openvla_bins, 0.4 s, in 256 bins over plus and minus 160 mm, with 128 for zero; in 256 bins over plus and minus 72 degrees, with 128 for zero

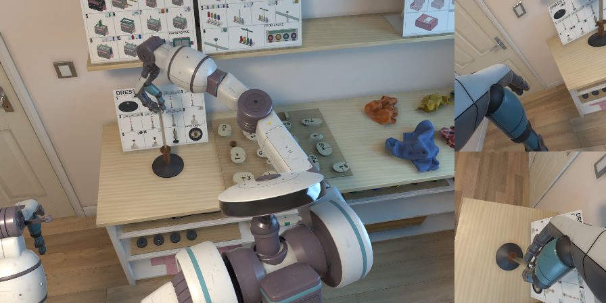R -281 -180 1527, 43 72 55, -84 10 53, 11, tips 20 37 153, 30 70 155, 6 67 155. L -593 249 1191, -1 68 73, 38 68 -63, 119, tips 22 14 152, 30 -130 154, 6 -130 154. Base. Camera 2150, 1 -68 -73

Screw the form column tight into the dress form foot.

131 128 128 128 181 186 0 129 140 125 127 119 125 129 128 127 128 128 128 128 128 128 255 128 128 128 128 128 128 128 128 128 128 128 128
